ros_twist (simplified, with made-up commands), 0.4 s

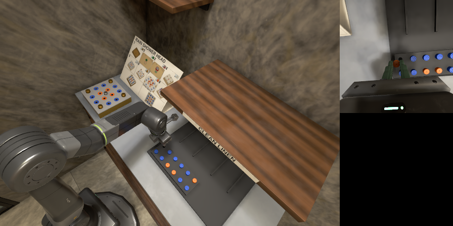R 535 -61 74, 22 -4 -98, -18 -98 0, 19. Base. Camera 216 -278 803, 52 32 -79, 63 -77 10

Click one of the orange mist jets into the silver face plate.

twist: {linear: {x: 0.001, y: 0.254, z: 0.047}, angular: {x: 0.00, y: 0.00, z: 0.01}}
gripper: {position: 0.000}
cmd_vel: {linear: {x: 0.000, y: 0.000}, angular: {z: 0.000}}
